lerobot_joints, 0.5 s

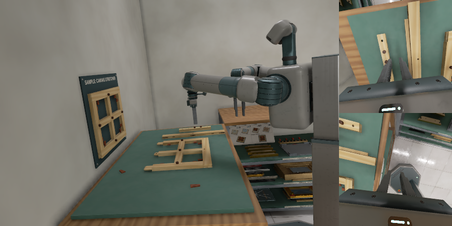R joints 98 39 -87 137 100 -91 148, 411 -150 973, 1 0 -100, -76 -65 -1, 33. L joints 100 -1 -107 59 -72 81 92, 707 -58 927, -1 0 -100, -58 81 1, 26. Torso joints 654. Base. Camera -336 1301 1314, 68 -72 -17, -74 -67 -12
{"right_j1.pos": 98.2, "right_j2.pos": 39.5, "right_j3.pos": -86.8, "right_j4.pos": 137.0, "right_j5.pos": 99.9, "right_j6.pos": -91.2, "right_j7.pos": 147.6, "right_grip.pos": 26, "left_j1.pos": 99.8, "left_j2.pos": -0.6, "left_j3.pos": -107.0, "left_j4.pos": 58.7, "left_j5.pos": -72.4, "left_j6.pos": 81.2, "left_j7.pos": 91.8, "left_grip.pos": 20, "t1.pos": 654.3, "forward.pos": 0.0, "left.pos": 0.0, "turn_left.pos": 0.0}

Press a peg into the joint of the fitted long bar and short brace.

{"right_j1.pos": 98.3, "right_j2.pos": 39.4, "right_j3.pos": -86.8, "right_j4.pos": 136.9, "right_j5.pos": 99.9, "right_j6.pos": -91.2, "right_j7.pos": 147.7, "right_grip.pos": 26, "left_j1.pos": 97.2, "left_j2.pos": -8.0, "left_j3.pos": -107.1, "left_j4.pos": 50.6, "left_j5.pos": -73.1, "left_j6.pos": 80.7, "left_j7.pos": 91.7, "left_grip.pos": 20, "t1.pos": 654.4, "forward.pos": -0.1, "left.pos": 0.1, "turn_left.pos": 0.0}
